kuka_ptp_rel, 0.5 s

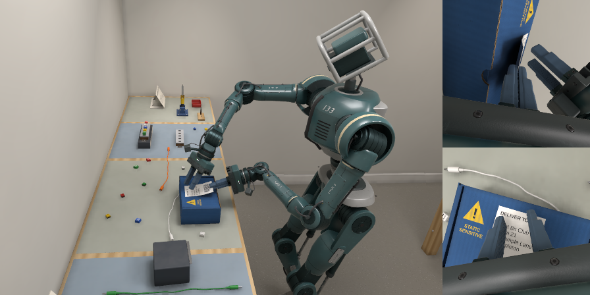R joints 88 16 -112 77 70 -43 -135, 604 -17 113, 45 24 -86, 48 -88 1, 30. L joints 23 7 -64 95 -43 -70 -16, 510 -17 100, 95 1 -31, 31 2 95, 0. Torso joints 446. Base. Camera 676 1174 906, -14 -88 -46, -99 13 6

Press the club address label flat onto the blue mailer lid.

R: PTP_REL {A1 -3.05, A2 -1.00, A3 -0.36, A4 -2.82, A5 -1.81, A6 1.89, A7 -0.15}
L: PTP_REL {A1 -0.04, A2 0.01, A3 0.00, A4 -0.20, A5 -0.06, A6 0.14, A7 0.19}
L: GRIP(14.1)
